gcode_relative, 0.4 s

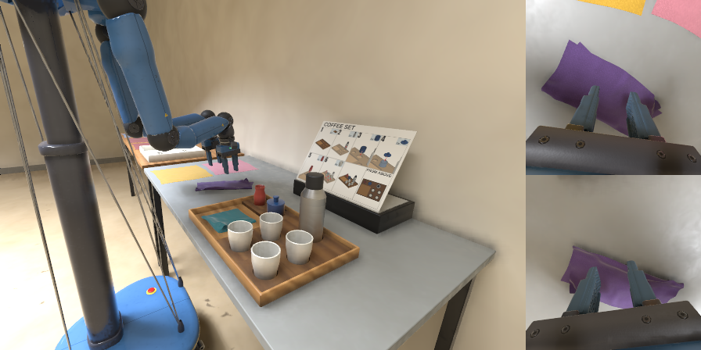R 465 -31 914, 12 0 -99, -99 -7 -12, 40. L 454 132 915, 12 0 -99, 99 6 12, 40. Base. Camera -16 -1034 1233, 52 80 -30, 84 -54 2

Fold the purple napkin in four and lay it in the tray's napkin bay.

T1 G91 G1 X-14.0 Y18.3 Z0.4 A0.0 B3.2 C-14.6 S39.8
T2 G91 G1 X24.8 Y1.7 Z0.0 A-0.3 B3.2 C-14.3 S40.4
